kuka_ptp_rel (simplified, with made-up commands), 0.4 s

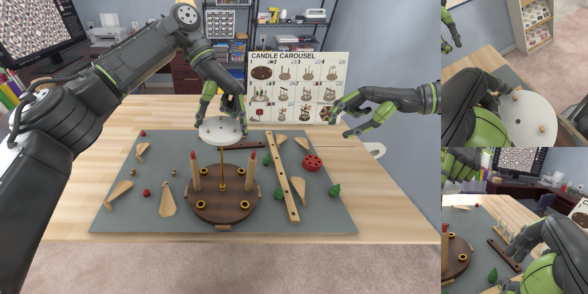R joints 68 74 -48 94 -50 65 159, 471 -286 238, -3 55 -84, 72 59 37, 27, tips 15 26 124, 24 68 125, 7 68 126, -10 40 66, -22 39 59. L joints 98 9 -73 53 131 -104 -41, 450 -5 253, -40 10 -91, 28 96 -2, 66, tips 15 8 124, 15 -100 125, 7 -45 63, -10 -42 56, -22 -42 51. Torso joints 424. Base. Head 0 42. Camera 108 -4 500, 74 0 -67, 0 -100 0

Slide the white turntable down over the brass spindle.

R: PTP_REL {A1 -0.05, A2 0.03, A3 0.01, A4 -0.08, A5 0.08, A6 0.03, A7 -0.11}
R: GRIP(26.1)
L: PTP_REL {A1 -0.56, A2 -0.97, A3 -0.13, A4 -0.66, A5 -0.52, A6 -0.33, A7 -1.11}
L: GRIP(50.9)
